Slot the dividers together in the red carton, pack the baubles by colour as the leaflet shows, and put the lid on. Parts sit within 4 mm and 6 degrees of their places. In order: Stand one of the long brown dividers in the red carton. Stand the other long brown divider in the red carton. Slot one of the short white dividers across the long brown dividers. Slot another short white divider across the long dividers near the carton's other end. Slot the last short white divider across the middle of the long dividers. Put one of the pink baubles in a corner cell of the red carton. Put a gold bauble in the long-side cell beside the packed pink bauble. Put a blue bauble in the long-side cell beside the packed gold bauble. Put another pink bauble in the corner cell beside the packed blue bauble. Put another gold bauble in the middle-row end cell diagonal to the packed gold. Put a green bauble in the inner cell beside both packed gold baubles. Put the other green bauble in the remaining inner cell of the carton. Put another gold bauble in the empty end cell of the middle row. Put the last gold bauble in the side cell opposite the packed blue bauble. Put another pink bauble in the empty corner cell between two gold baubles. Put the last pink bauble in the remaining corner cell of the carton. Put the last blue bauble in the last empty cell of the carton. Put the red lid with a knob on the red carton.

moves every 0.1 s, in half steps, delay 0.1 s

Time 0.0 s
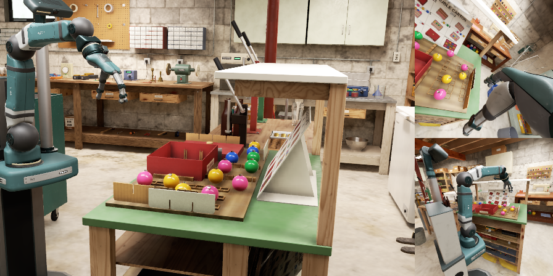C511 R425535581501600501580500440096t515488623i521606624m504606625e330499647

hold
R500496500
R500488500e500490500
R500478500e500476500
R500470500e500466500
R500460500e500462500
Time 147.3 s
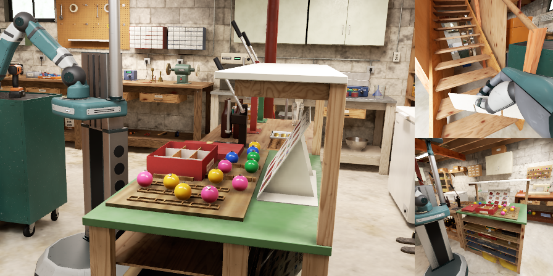C511 R190576786438566458441496581000t515538624i521551625m504552624e287470778

R499500498 B455503448
R499500498 B459503452
B464502459
B470501468
B476501474
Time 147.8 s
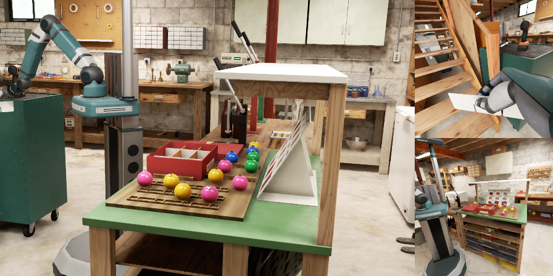C511 R212575830431566470457496590000t515538624i521551625m504552624e306470804

R499500498 B481501480
B487501487
R501500497 B493500494
B498500499
B500500503
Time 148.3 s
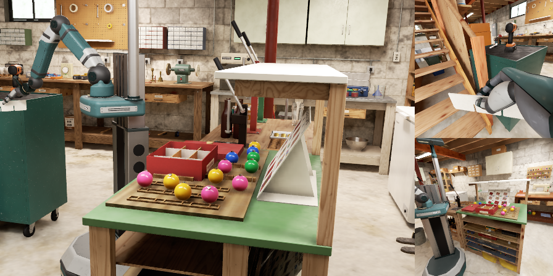C511 R219575839430566473461496592000t515538624i521551625m504552624e312470810

B501500506
B500500511
B500500516
R500500500 B500500521
R499500498 B500500526
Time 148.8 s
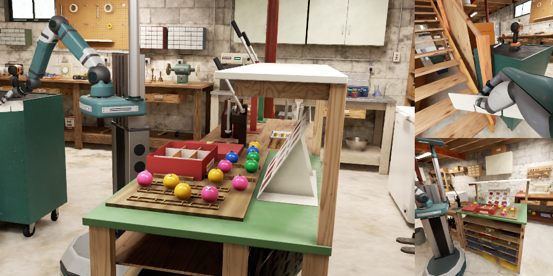C511 R217576831432566470456496590000t515538624i521551625m504552624e311470806

B500500531
B500500536
B500500540
B500500544
B500500547
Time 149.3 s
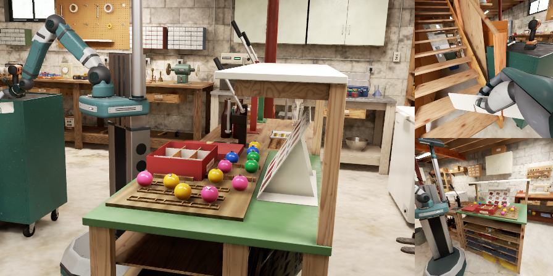C511 R213576808437566460444496583000t515538624i521551625m504552624e310470796

R499500498 B500500551
B499500555
B499501559
R502500499 B500501563
B500501565
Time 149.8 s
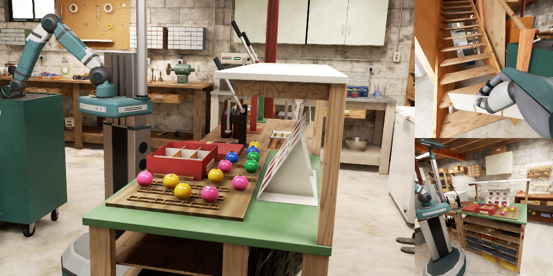C511 R214576771447566447427496568000t515538624i521551625m504552624e311470781

B499501568
R500498500500500500500 B499501571
B500501574
B500501576
B499501577
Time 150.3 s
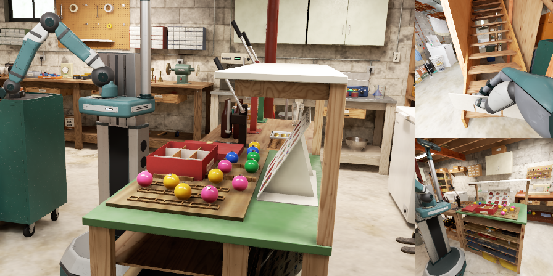C511 R226576727463566435411496546000t515538624i521551625m504552624e317470763

B499501580
R503500501 B499501582
B499501583
B499501584
B499501585
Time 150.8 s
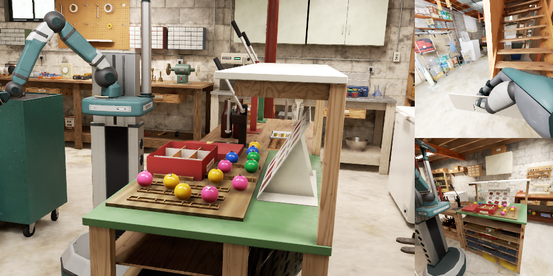C511 R254576683485566427401496516000t515538624i521551625m504552624e329470746

B499501586
B499501586
B499501587
B499501587
B499501585
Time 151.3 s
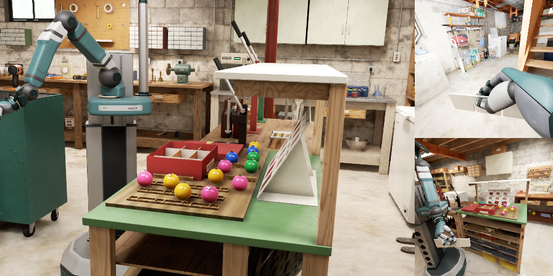C511 R297576649510566426401496483000t515538624i521551625m504552624e347470732

B499501585
B499501584
B499501583
B499501582
B499502581
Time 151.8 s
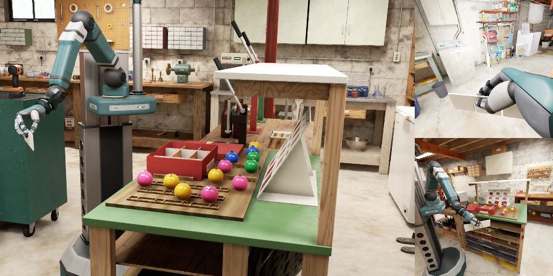C511 R347576631533566433412496453000t515538624i521551625m504552624e369470726

B499502578
B498502576
B498502574
B499502573
B499502569
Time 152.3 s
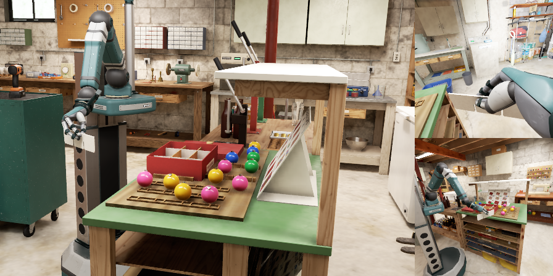C511 R396576629551566445429496429000t515538624i521551625m504552624e389470726

B498502564
B498502561
B498502560
R500500500 B498502556
B498502553
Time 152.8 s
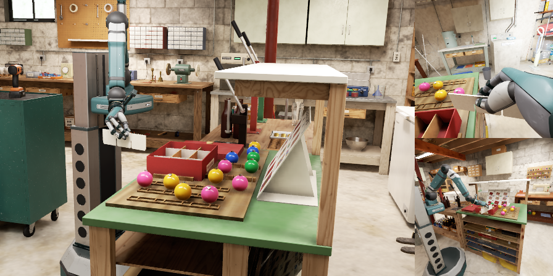C511 R434576637562566458447496415000t515538624i521551625m504552624e404470730

B498502549
B498503545
B499503540
B499503536
R499500498 B499503531
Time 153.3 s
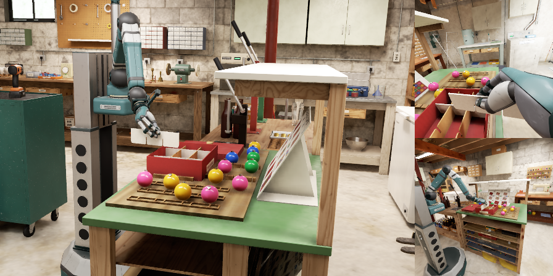C511 R458576648568566469462496408000t515538624i521551625m504552624e414470735

B499503528
B499503523
B499503518
B499503514
R499500498 B500503510
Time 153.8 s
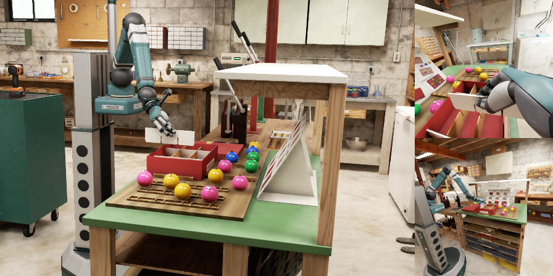C511 R470576655570566475470496405000t515538624i521551625m504552624e419470738

B500503505
R500500500
hold
hold
hold
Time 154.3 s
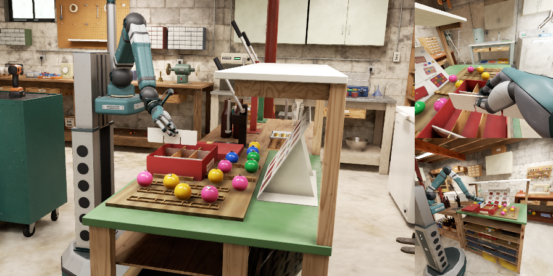C511 R471576656571566475471496405000t515538624i521551625m504552624e419470738

B500500500
B505500500
B519500500
B534500497
B541499490
B538499490
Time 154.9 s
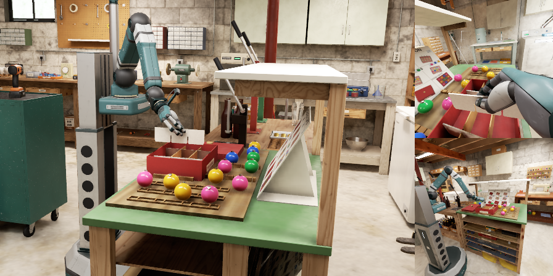C511 R483576656571566476472496404000t515538624i521551625m504552624e432470737

B526499492
hold
hold
hold
hold
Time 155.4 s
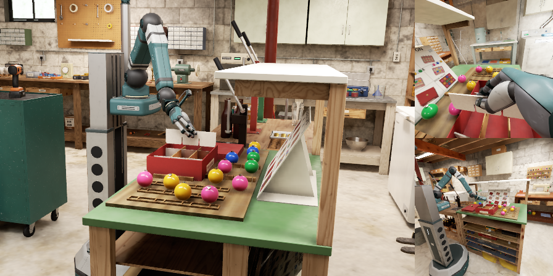C511 R488575652571566475470496405000t515538624i521551625m504552624e437470735

hold
hold
hold
hold
hold
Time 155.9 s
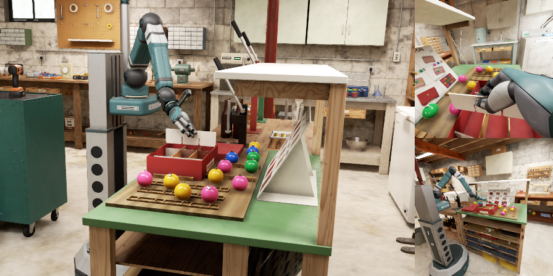C511 R489576652571566475470496405000t515538624i521551625m504552624e438470735

hold
R490496494497502499500 B500500500
R481494488497504499500
R474502483496506498500
R474512483495506499500
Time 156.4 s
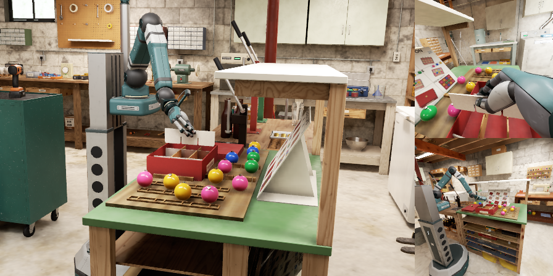C511 R487575651571565473469494405000t515538624i521551625m504552624e437470734

R482518490
R492520495
hold
hold
hold
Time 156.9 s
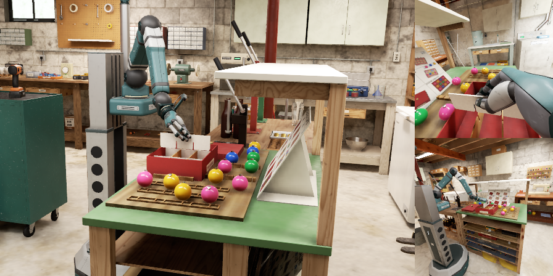C511 R484579648570565470467493406000t515538624i521551625m504552624e437473731

R500500500
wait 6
R501500502
hold
hold
hold
R497508499
R497516499
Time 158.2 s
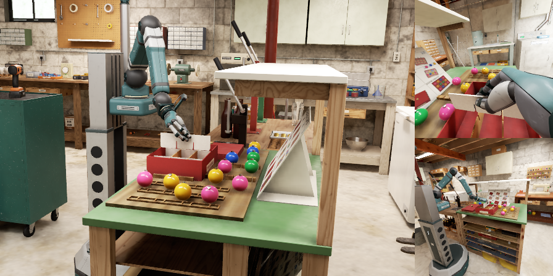C511 R484580649570565470467493406000t515538624i521551625m504552624e437473731

R499520498
R500518500
R500510500
hold
hold
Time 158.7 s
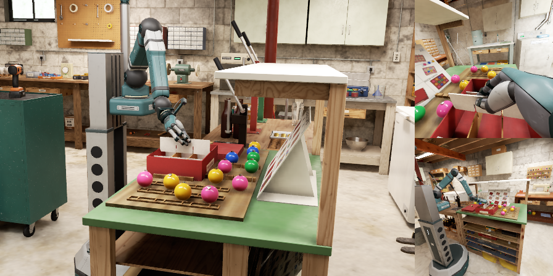C511 R484583648570565470467493406000t515538624i521551625m504552624e438476729

hold
R500514500
R500526500
R500534500
R500536500
R500536500
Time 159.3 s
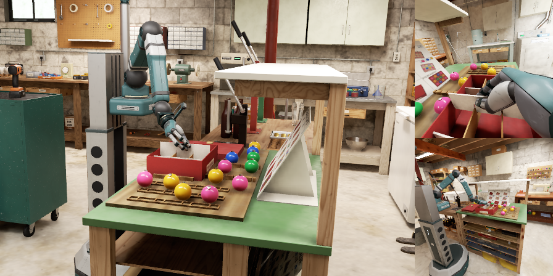C511 R484590648570565470467493406000t515538624i521551625m504552624e439480725

R500536500
R498530501
R498522501
R498512501
hold
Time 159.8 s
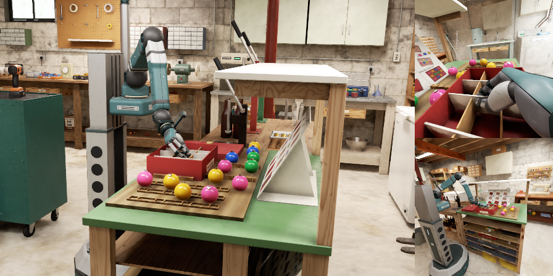C511 R484597649570565470467493406000t515538624i521551625m504552624e441486722

hold
Rt499507498i499496499m500498499
Rt500501500i500499500m500499500
Rt500498500i500502500m500502500
Rt500496500i501506501m500504500
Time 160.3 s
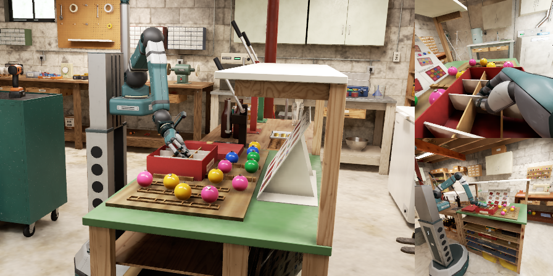C511 R483597649570565470467493406001t515536624i521552626m504553625e441486722

Rt500490500i500515500m500512500
Rt500487500i500517500m500514500
Rt500493500i499511499
Ri500504499
Rm500501501
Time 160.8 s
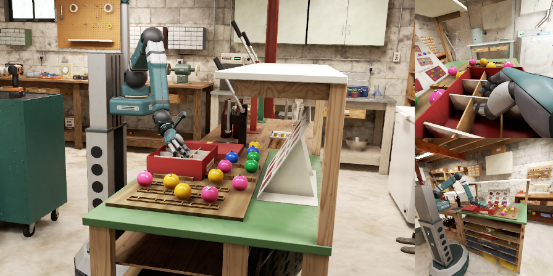C511 R483597649570565470467493406026t515526624i521567625m504567625e441486722

hold
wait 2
R500490500
R500474500
R500460500
R499454503
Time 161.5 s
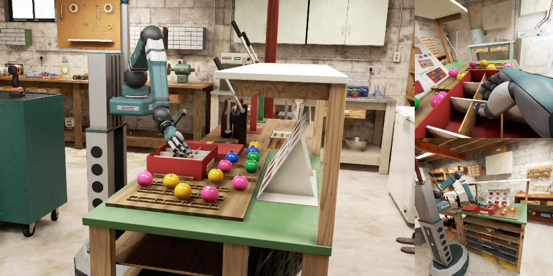C511 R483592649570565470467493406026t515526624i522567625m504567626e440482724

R500462500
R500482500
hold
hold
hold
hold
